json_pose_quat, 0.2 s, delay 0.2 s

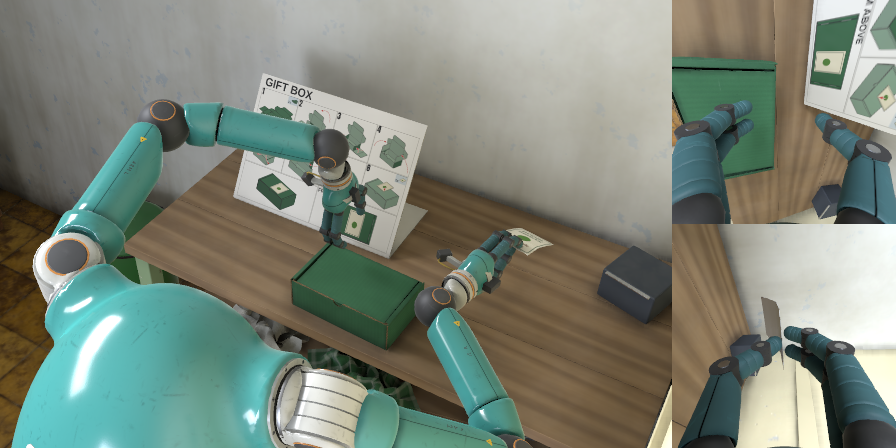R 663 -285 954, 98 -20 -6, 6 -2 100, 1, tips 0 -10 144, 12 8 146, -12 8 147. L 605 35 908, 27 -2 -96, 96 -4 27, 69, tips 0 44 146, 12 -42 147, -12 -42 147. Base. Camera -531 -625 2032, 65 39 -65, 52 -86 0
{"right": {"position": [0.663, -0.285, 0.954], "rotation": [0.530, 0.565, 0.458, 0.435], "gripper": 0.001, "thumb": [0.000, -0.010, 0.144], "index": [0.012, 0.008, 0.146], "middle": [-0.012, 0.008, 0.147]}, "left": {"position": [0.605, 0.035, 0.908], "rotation": [0.103, 0.715, 0.685, 0.090], "gripper": 0.069, "thumb": [0.000, 0.044, 0.146], "index": [0.012, -0.042, 0.147], "middle": [-0.012, -0.042, 0.147]}, "base": [0.000, 0.000, 0.000]}

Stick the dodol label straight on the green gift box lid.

{"right": {"position": [0.612, -0.202, 0.950], "rotation": [0.519, 0.553, 0.473, 0.449], "thumb": [0.000, -0.011, 0.144], "middle": [-0.012, 0.008, 0.146]}, "left": {"gripper": 0.070, "index": [0.012, -0.043, 0.146], "middle": [-0.012, -0.043, 0.147]}}
